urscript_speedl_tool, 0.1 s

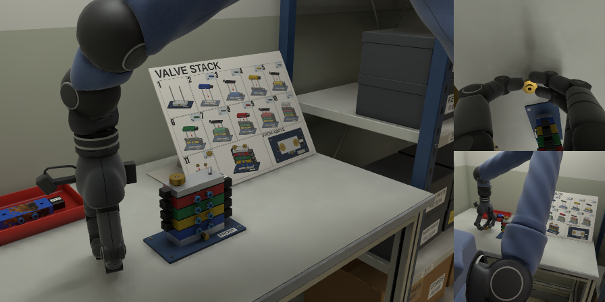R -182 391 559, 0 100 0, -37 0 93, 13, tips 0 -21 159, 15 8 159, -15 22 161. Base. Camera 427, 0 36 93, 100 0 0

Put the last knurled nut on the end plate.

speedl(in_tool([0.204, -0.008, -0.012, 0.01, -0.01, 1.15]), a=5)
rq_move(255)
set_thumb([0.000, 0.000, 0.000])
set_index([0.000, 0.000, 0.000])
set_middle([0.000, 0.000, 0.000])
set_base([0.000, 0.000, 0.00])
